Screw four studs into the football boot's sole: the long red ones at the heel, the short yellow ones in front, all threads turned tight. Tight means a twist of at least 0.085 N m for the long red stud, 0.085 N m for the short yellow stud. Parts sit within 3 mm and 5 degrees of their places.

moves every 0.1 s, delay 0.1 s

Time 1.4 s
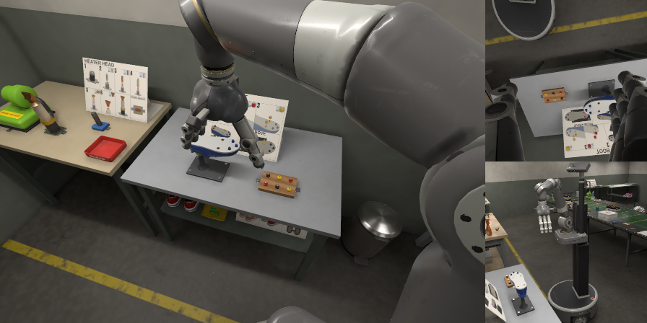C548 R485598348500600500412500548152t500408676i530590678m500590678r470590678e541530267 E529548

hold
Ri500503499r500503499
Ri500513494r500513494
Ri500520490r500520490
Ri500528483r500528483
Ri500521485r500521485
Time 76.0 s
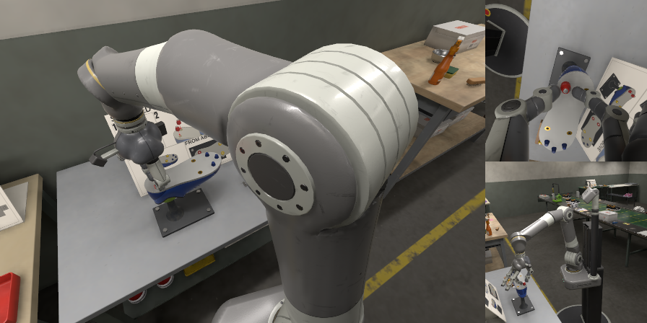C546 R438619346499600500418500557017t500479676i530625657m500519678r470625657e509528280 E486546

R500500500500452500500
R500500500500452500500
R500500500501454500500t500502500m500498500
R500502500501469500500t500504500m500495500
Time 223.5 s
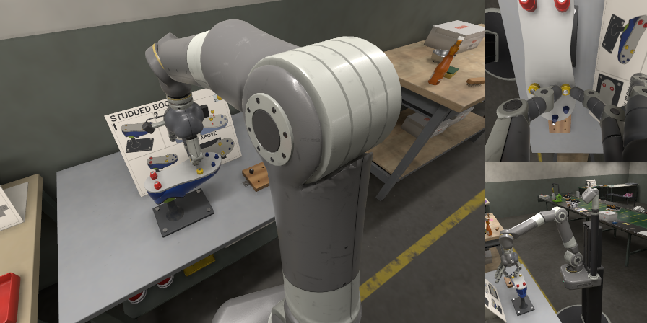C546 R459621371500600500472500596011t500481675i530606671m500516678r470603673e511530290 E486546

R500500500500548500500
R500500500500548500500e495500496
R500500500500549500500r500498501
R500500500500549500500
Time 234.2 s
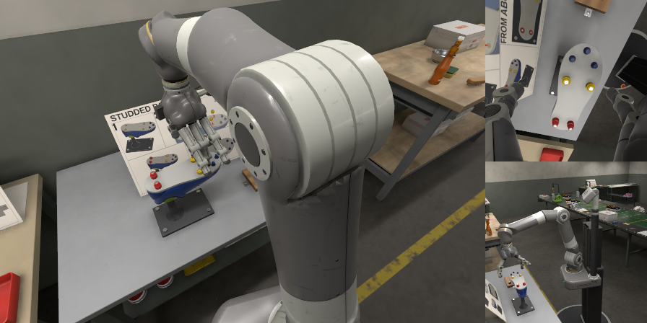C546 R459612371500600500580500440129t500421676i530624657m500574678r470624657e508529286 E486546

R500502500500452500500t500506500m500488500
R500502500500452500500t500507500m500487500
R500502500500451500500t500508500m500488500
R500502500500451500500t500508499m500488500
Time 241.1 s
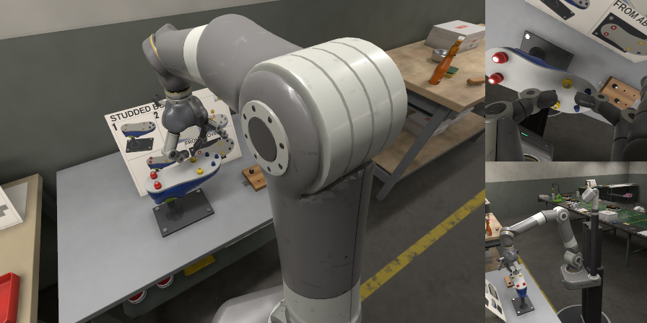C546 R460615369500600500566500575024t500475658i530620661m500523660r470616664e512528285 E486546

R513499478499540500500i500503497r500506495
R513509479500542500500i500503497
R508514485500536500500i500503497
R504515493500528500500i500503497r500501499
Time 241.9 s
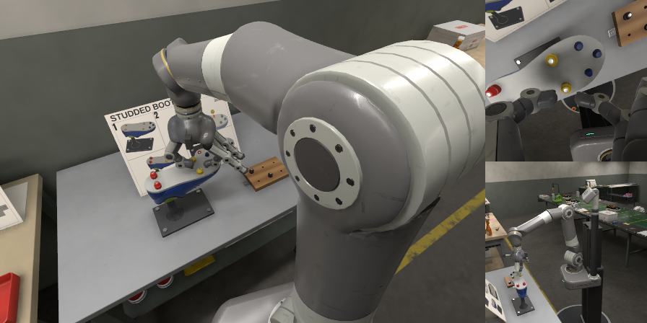C546 R465620359499600499600501504024t500475658i530618663m500523660r470624657e517526278 E486546

R500501500
R499505501501500499500i500503497
R499510501i500503497
R499512500500500500500i500503497
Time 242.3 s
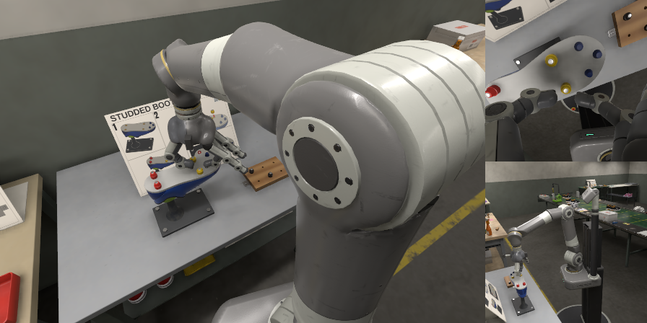C546 R465621359500600500600500504024t500475658i530621660m500523660r470625657e517527279 E486546

R500511500
R500508500
R500505500i500504496
R500503500
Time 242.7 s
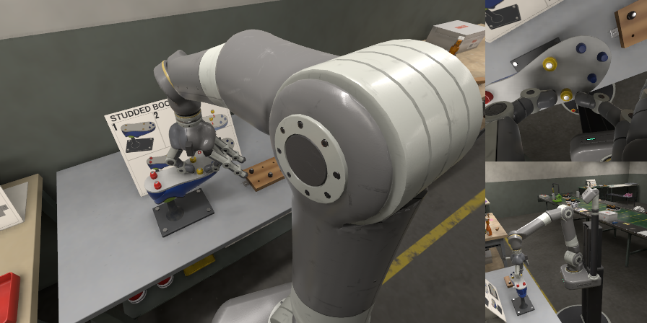C546 R465626359500600500600500504024t500475658i530622659m500523660r470625657e516527280 E486546

Ri500504496
Ri500503497
Rt500504500m500496500
Rt500505500m500495500
Rm500495500
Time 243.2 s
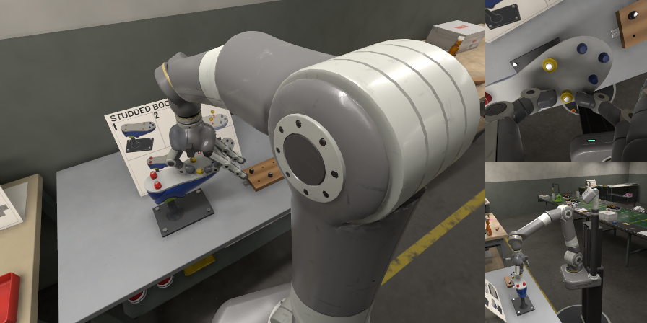C546 R465626359500600500600500504021t500477658i530621660m500521660r470625657e516527280 E486546

Rt500504500m500499500
Rt500503500m500501500
Rt500499500m500499500
Rt500504496i500501499m500487494r500496503
Rt500511493i500498502m500477487r500493506
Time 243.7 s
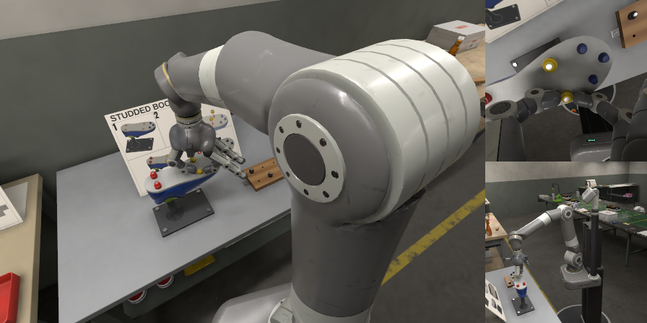C546 R465626359500600500600500504016t500480658i530621660m500520660r470624657e516527280 E486546

Rt500516490i500494504m500472482r500492506
Ri500493505r500492506
Rt500516491i500493505m500472483r500492506
Ri500492505r500492505
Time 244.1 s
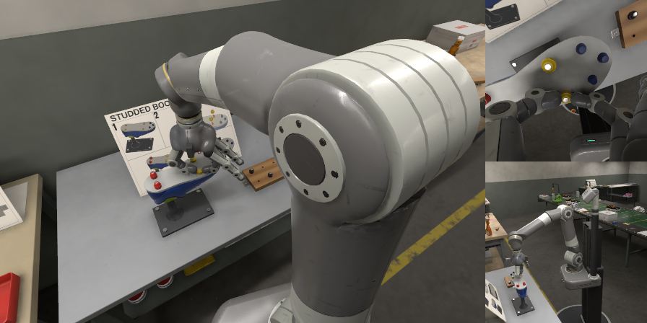C546 R465626359500600500600500504012t500482657i530614666m500517659r470615664e516527280 E486546

Ri500492505r500492505
R499500500500501500500t500516490i500492505m500472482r500492505
R499500500500508500500i500492505r500492505
R499500500500515500500i500492504r500492504
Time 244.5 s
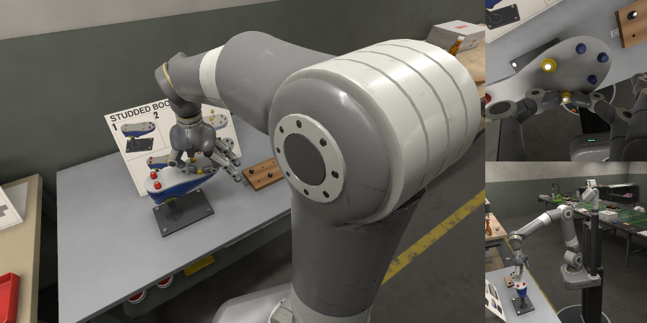C546 R465626359500600500600500502011t500482657i530605672m500517660r470605671e516527280 E486546

R499500500500517500500r500491504
R499500500500518500500
R499500500500519500500i500496501r500496502
R499500500500519500500
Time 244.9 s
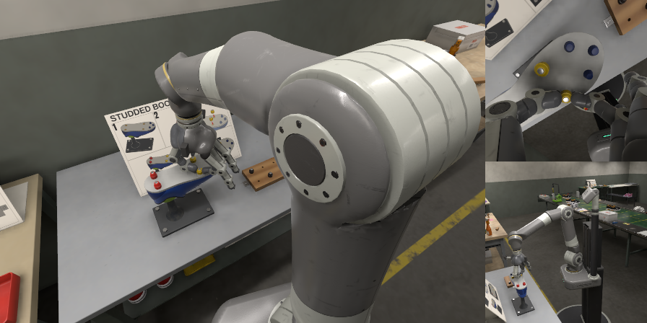C546 R465626359500600500597500476011t500482657i530598675m500517660r470596675e516527280 E486546

R499500500500518500500
R499500500500517500500
R499500500500511500500
hold
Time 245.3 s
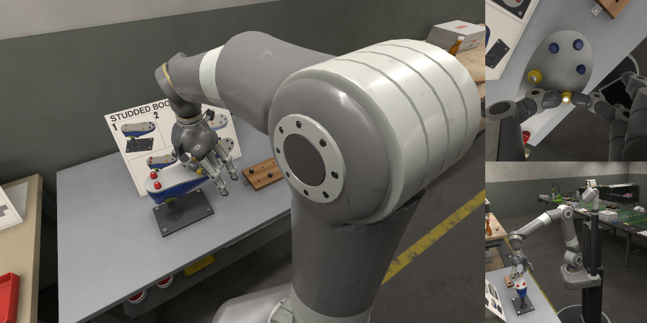C546 R465626359500600500588500452012t500482657i530594676m500517660r470595676e516527280 E486546

hold
R499499500t500512493m500478487
R499498500t500504498m500492496
R499497500t500499500m500501500
R499495499t500498500m500502500
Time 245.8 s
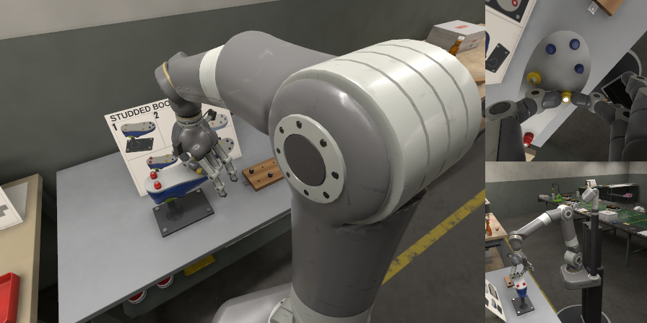C546 R465626359500600500587500451012t500481657i530594676m500517660r470595676e516527279 E486546

R499493499t500496500m500503499
R499491500t500495500m500504500
R500487500i500513493m500504500r500514493
R500483500t500496500i500517491m500503500r500517491
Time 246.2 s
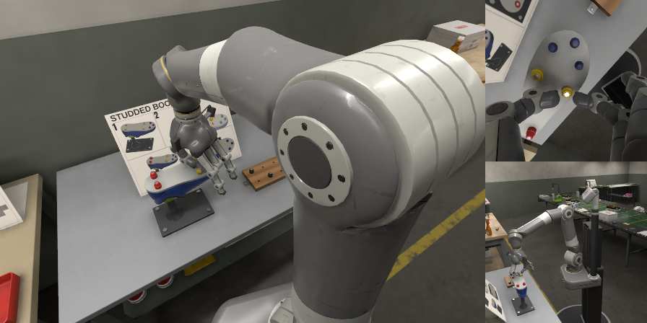C546 R465621359500600500587500451021t500477657i530597675m500521660r470598675e517526279 E486546

R500483500t500489502i500521488m500510500r500520488
R501484500t500488502i500514491m500511500r500517488
R502479501i500511492r500512491
R503474502i500509493r500508494
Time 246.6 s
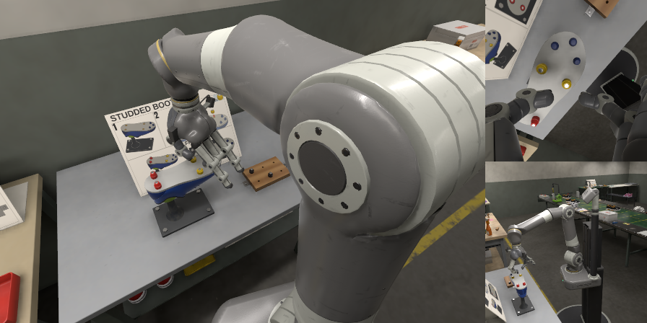C546 R465613359500600500587500451041t500467658i530618662m500532660r470621660e518526277 E486546

R504469503t500498500
R507465504t500499499
R512464507r500501499
R517467509
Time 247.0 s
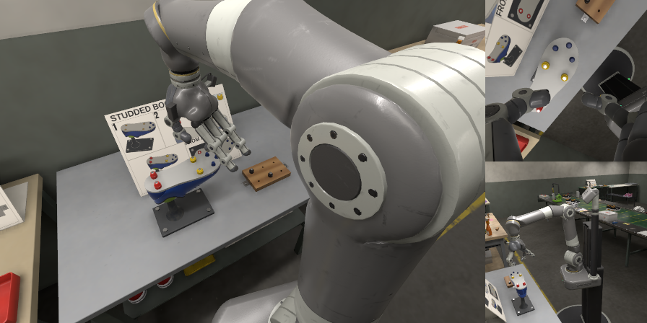C546 R469598361500600500587500451045t500465658i530625657m500533660r470623659e520526276 E486546

R521474512
R523480513
R521488512
R516495509
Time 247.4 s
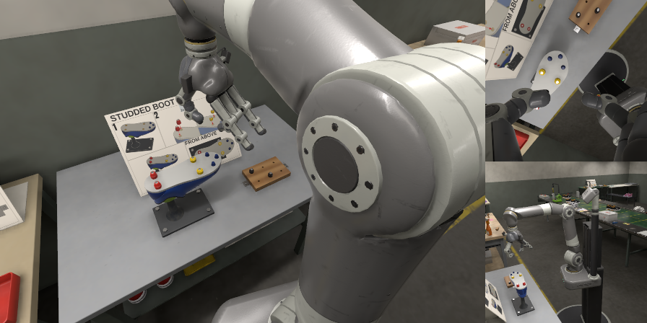C546 R478588366500600500587500451045t500465658i530625657m500533660r470623659e520526277 E486546

R509499505
R503500502
hold
hold
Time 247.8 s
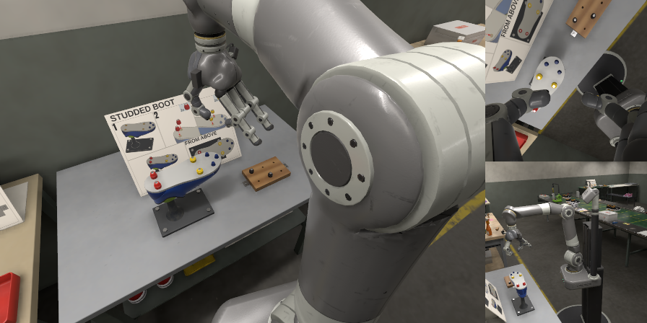C546 R480588367500600500587500451045t500465658i530625657m500533660r470623659e520526277 E486546

hold
hold
hold
hold
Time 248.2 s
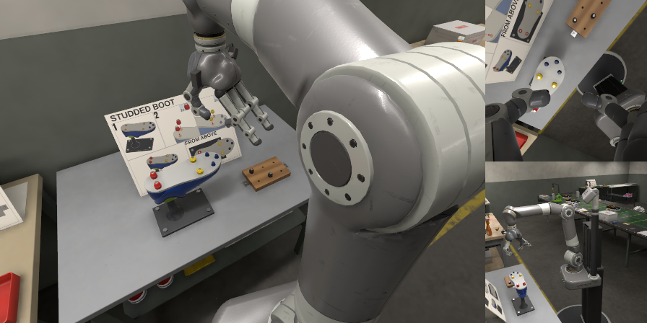C546 R480588367500600500587500451045t500465658i530625657m500533660r470623659e520526277 E486546

hold
hold
hold
hold
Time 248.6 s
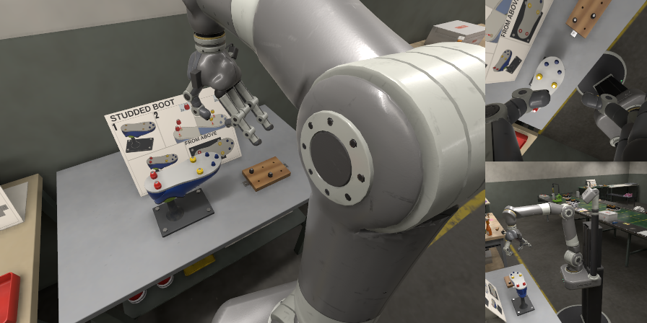C546 R480588367500600500587500451045t500465658i530625657m500533660r470623659e520526277 E486546

done
